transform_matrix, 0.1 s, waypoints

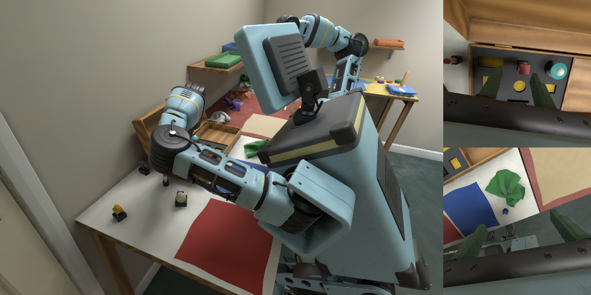R 347 -258 1110, 0 0 -100, 0 -100 0, 110. L 593 67 908, 26 2 -96, 6 -100 0, 48. Base. Camera 60 650 1374, 44 -71 -55, -84 -54 3
right matrix: 1.000 0.000 0.001 0.347 0.000 -1.000 0.000 -0.258 0.001 0.000 -1.000 1.110; gripper: 0.110
left matrix: 0.963 0.059 0.264 0.593 0.057 -0.998 0.018 0.067 0.264 -0.002 -0.964 0.908; gripper: 0.048
base: 0.000 0.000 0.000

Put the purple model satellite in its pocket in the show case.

right matrix: 1.000 0.000 0.001 0.347 0.000 -1.000 0.000 -0.257 0.001 0.000 -1.000 1.110
left matrix: 0.962 -0.025 0.270 0.592 -0.025 -1.000 -0.004 0.097 0.270 -0.003 -0.963 0.920; gripper: 0.052
